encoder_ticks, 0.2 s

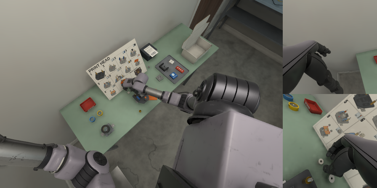R joints -7 17 89 23 -45 -10, 433 -369 894, 0 0 -100, 99 11 0, 25, tips 15 27 124, 22 67 126, 5 67 125, -11 40 66, -27 38 59. L joints 49 -22 96 -23 -107 -2, 607 140 1349, 0 0 -100, -100 0 0, 96, tips 15 12 123, 26 -105 124, 5 -106 125, -16 -106 122, -40 -102 103. Torso joints 756. Base. Head -66 68. Camera 183 -52 1764, 15 -34 -93, -92 -40 0
1970,2240,3055,2309,1533,1939,25,15,27,124,22,67,126,5,67,125,-11,40,66,-27,38,59,2604,1795,3136,1789,830,2023,96,15,12,123,26,-105,124,5,-106,125,-16,-106,122,-40,-102,103,756,0,0,2048,1293,2821

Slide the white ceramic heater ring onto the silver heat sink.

1977,2220,3026,2297,1555,1926,31,15,23,124,23,70,126,5,70,125,-12,40,66,-27,38,59,2604,1795,3136,1790,830,2023,96,15,12,123,26,-105,124,5,-106,125,-16,-106,122,-40,-102,103,756,0,0,2048,1293,2821
